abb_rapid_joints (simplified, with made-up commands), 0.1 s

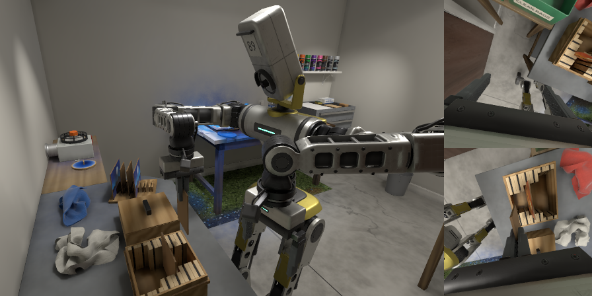R joints 93 16 -82 92 -87 99 -3, 428 -15 269, 0 0 -100, 98 -19 0, 3. L joints 130 60 -125 112 -72 84 -135, 399 280 280, 0 0 -100, 0 -100 0, 110. Torso joints 463. Base. Camera 737 530 650, -59 -72 -35, -78 62 4
T_ROB_R: MoveAbsJ [93.0,16.2,-82.4,92.0,-86.8,98.5,-2.9], v10, fine, tool0;
T_ROB_R: g_MoveTo 3.4;
T_ROB_L: MoveAbsJ [130.0,59.5,-125.1,111.8,-72.0,83.7,-134.8], v10, fine, tool0;
T_ROB_L: g_MoveTo 110.0;
Set_torso [463.4];
Set_base [0.0,0.0,0.0];

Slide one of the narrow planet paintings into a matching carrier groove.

T_ROB_R: MoveAbsJ [90.5,11.5,-84.6,88.1,-89.8,95.5,-3.4], v300, fine, tool0;
T_ROB_R: g_MoveTo 0.4;
T_ROB_L: MoveAbsJ [130.0,59.4,-125.0,111.8,-71.9,83.7,-134.7], v10, fine, tool0;
Set_base [0.1,0.0,0.0];
